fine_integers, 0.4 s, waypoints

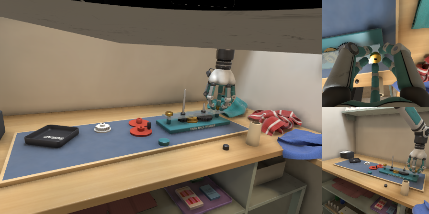R 753 -121 79, 0 0 -100, -65 -76 0, 34, tips 0 -25 147, 24 -8 147, 15 21 146, -15 20 147, -24 -8 146. Camera -28 181 289, 96 -8 -27, -7 -100 5
75252,-12083,7947,29488,-10786,-29,3422,0,-2499,14651,2401,-785,14664,1512,2064,14616,-1495,1972,14664,-2385,-792,14642

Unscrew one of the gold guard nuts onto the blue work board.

75189,-12089,7954,29628,-10348,-41,3109,0,-2249,14651,2151,-735,14664,1412,1906,14618,-1295,1772,14664,-2181,-736,14644
